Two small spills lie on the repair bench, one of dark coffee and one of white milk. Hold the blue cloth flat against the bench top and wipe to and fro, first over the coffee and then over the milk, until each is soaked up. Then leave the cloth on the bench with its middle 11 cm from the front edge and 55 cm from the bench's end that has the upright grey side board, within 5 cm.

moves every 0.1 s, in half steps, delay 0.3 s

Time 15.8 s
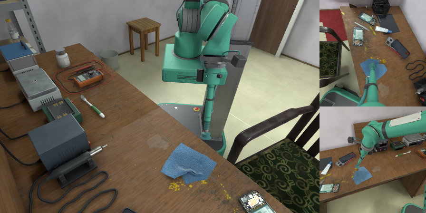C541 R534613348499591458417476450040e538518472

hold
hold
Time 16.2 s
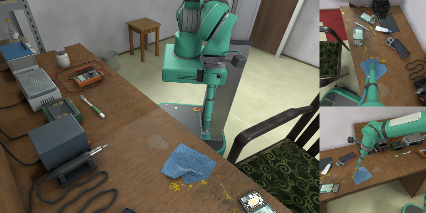C541 R534613347499591459417476450040e538518472

hold
hold
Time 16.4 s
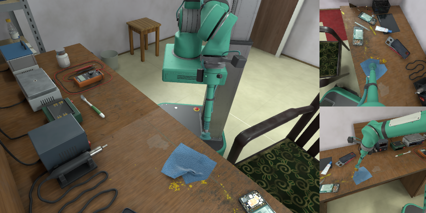C541 R534613347499591459417476450040e538518472

hold
hold
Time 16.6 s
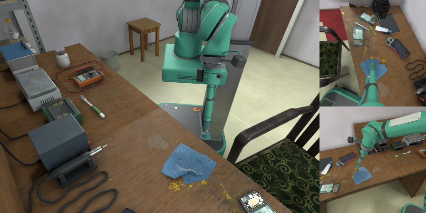C541 R534613347499591459417476450040e538518472

hold
hold
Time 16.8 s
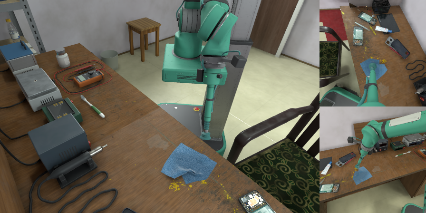C541 R534613347499591459417476450040e538518472

hold
hold
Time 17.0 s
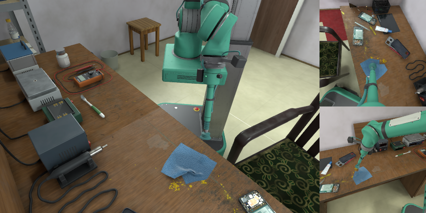C541 R534613347499591459417476450040e538518472

hold
hold
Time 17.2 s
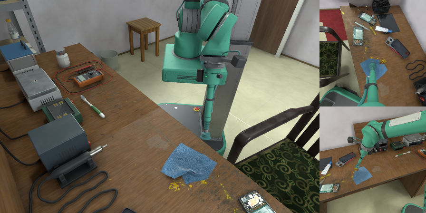C541 R534613347499591459417476450040e538518472

done
